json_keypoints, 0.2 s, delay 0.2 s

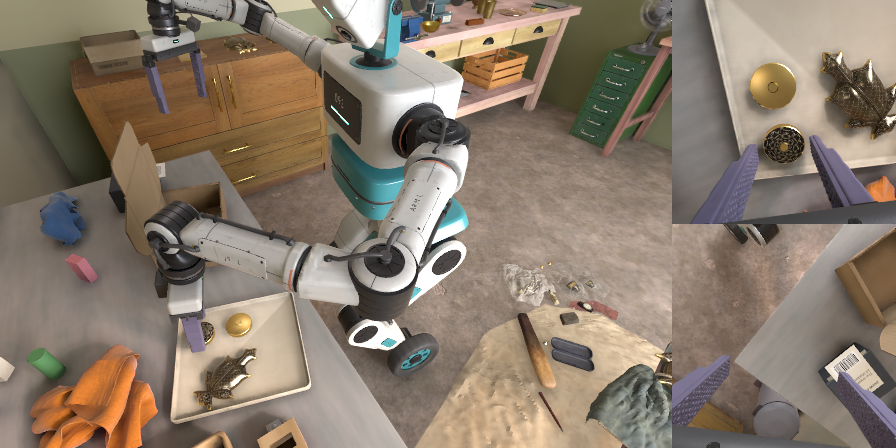R 467 -348 980, 6 1 -100, 77 64 5, 128. L 551 252 778, 13 -2 -99, 13 99 0, 62. Base. Camera 444 688 1374, -28 -68 -67, -92 39 -1
{"right": {"points": [460.3, -349.8, 1099.3, 410.1, -395.3, 975.7, 523.9, -301.0, 983.4]}, "left": {"points": [535.0, 254.1, 897.0, 556.3, 292.3, 778.0, 545.8, 210.7, 778.3]}, "base": [0.0, 0.0, 0.000]}

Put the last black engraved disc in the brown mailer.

{"right": {"points": [460.1, -350.0, 1099.2, 409.8, -395.5, 975.6, 523.7, -301.2, 983.3]}, "left": {"points": [534.6, 253.8, 887.1, 556.0, 292.0, 768.0, 545.5, 210.4, 768.4]}}
